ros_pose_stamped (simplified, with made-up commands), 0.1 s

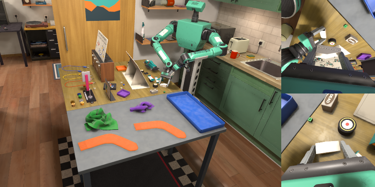R 709 153 18, 61 20 -77, 30 -95 0, 76. L 731 236 179, 8 -52 -85, 99 13 1, 68. Base. Camera 2180 1169 954, -64 -57 -51, -69 72 6
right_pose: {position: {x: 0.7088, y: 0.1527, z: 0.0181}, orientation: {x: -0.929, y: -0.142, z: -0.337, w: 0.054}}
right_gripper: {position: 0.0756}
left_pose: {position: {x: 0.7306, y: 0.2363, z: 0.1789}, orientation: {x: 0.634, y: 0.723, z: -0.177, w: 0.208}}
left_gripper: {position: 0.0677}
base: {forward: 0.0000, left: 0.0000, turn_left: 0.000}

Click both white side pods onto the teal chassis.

right_pose: {position: {x: 0.7090, y: 0.1534, z: 0.0178}, orientation: {x: -0.929, y: -0.141, z: -0.337, w: 0.053}}
left_pose: {position: {x: 0.7305, y: 0.2362, z: 0.1791}, orientation: {x: 0.634, y: 0.723, z: -0.177, w: 0.208}}
left_gripper: {position: 0.0580}
base: {forward: 0.0000, left: -0.0001, turn_left: 0.000}
